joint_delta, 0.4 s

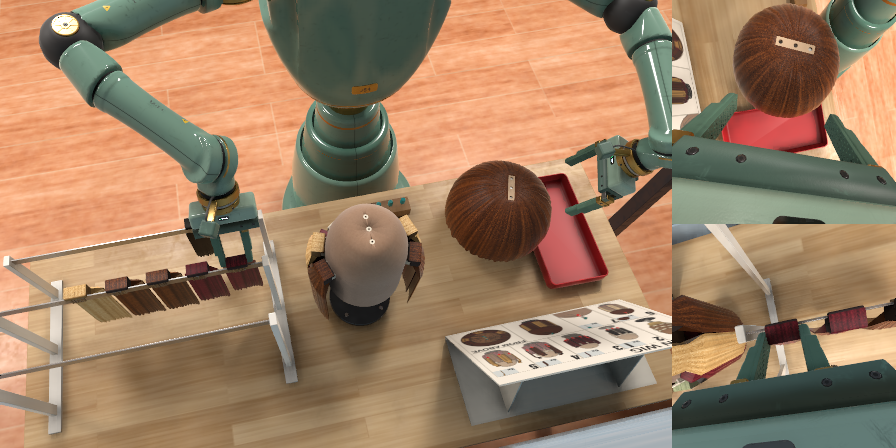R joints 112 64 -118 113 -130 69 36, 519 -330 289, 44 0 -90, 1 -100 0, 37. L joints 71 58 -70 72 143 -110 -66, 479 364 236, -19 -46 -87, -93 38 0, 110. Torso joints 358. Base. Camera 920 -231 1205, -42 9 -90, 20 98 0

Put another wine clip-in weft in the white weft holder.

R497501500501497497503511 L500501500501500500500500 B500500500
